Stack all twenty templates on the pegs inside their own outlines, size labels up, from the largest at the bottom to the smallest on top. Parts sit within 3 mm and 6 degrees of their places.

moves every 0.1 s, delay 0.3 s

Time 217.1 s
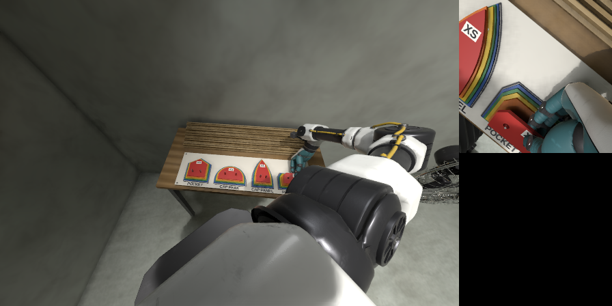C555 R582670337480548415488585551000t516539623i521554626m505552624r487549622l473550608e601572305 E463555

Rt499493500i500509499m500509500r500511500l499510500
Rt499492500i500509499m500511500r500513500l499509501
Rt499495501i500506500m499513502r500509499l500509501
Ri500501501m499513503r500505500l500507501
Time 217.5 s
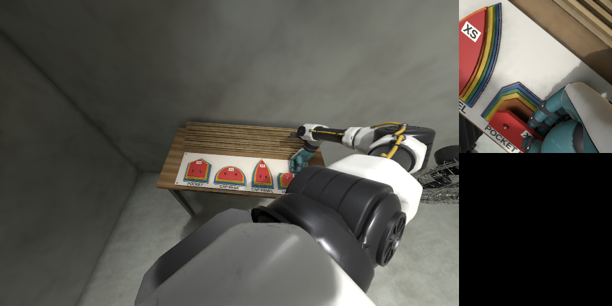C555 R582670337480548415488585551004t516536624i521557626m505554624r487552622l473553608e601572305 E463555

R496498506t500501501m498510503r500504500
R493497521t500501500i500499500
R484493529500500500500
R474486527m500501501r500499500
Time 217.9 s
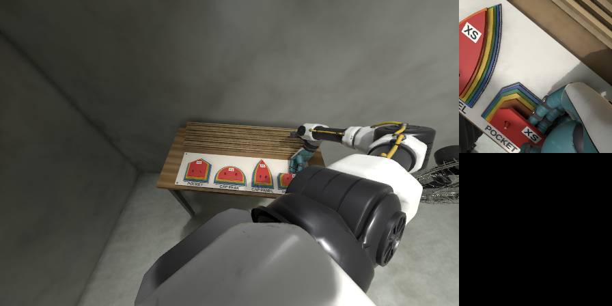C555 R582669339481548415488585551019t515530625i521564626m504564624r487563622l473565609e601573305 E463555

R467478520m501495500r500499500
R463474515m501494499
R465474512
R473479510
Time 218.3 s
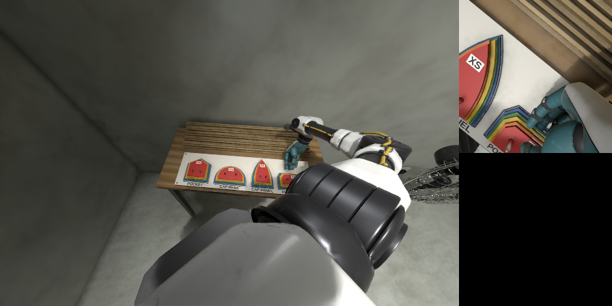C555 R575666348480548415488585551020t515531624i521563626m503569626r487564621l473566609e596582305 E463555

R483486508m500499500
R491493504
hold
hold
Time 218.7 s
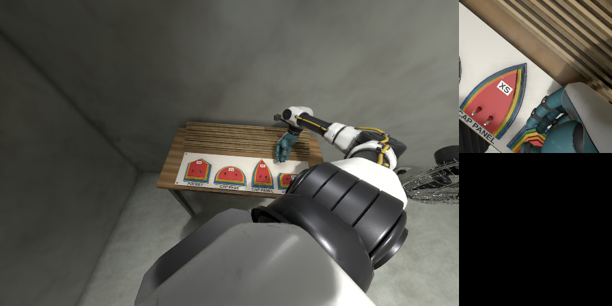C555 R563658353481549415488585551018t515531624i521563626m504564625r487564621l473566609e594582308 E463555

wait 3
R500499498
hold
hold
R499498499
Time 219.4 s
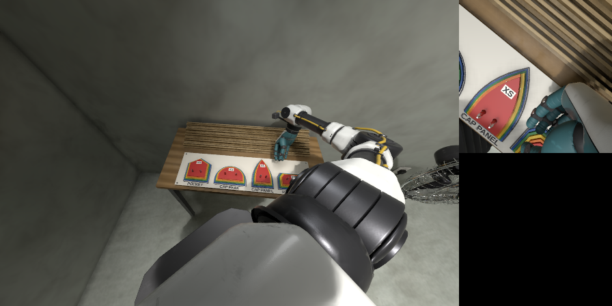C555 R562657354481548415488585551018t515531624i521563626m504563625r487564621l473566609e593583309 E463555

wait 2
R491482506t500488500i500512500m500512500r500511500l500511500
R483467514t500476500i500524500m500520500r500522500l498523500
R479459518t500466500i500534500m500527501r500532500l499529497
R480462516t500470499i500529499m500531500r500527501l499526493
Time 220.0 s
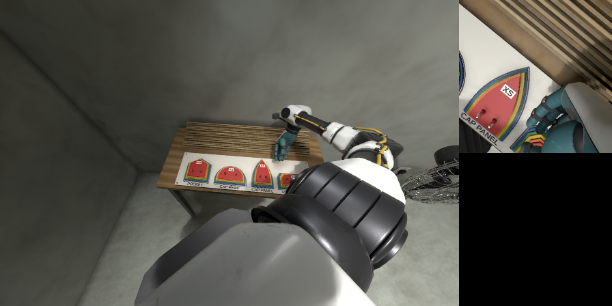C555 R562657354481548415488585551018t515530624i521563626m504564625r487564621l473566609e593583309 E463555

R485470512t500478498m500525499r500519500l501516493
R490480507i500509498r500510499l501509495
R495490502r500507499
Rm500501500
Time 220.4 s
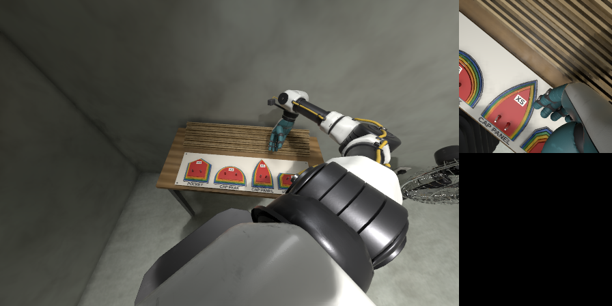C555 R554641361481549415488585551093t515493624i521601625m504601626r487599623l472598605e591580314 E463555

hold
hold
hold
hold
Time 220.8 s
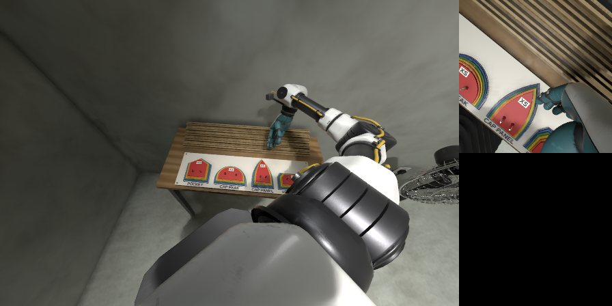C555 R552639362481548415488585551096t515488623i521605624m504606625r487606622l473602604e590580314 E463555

hold
hold
hold
hold
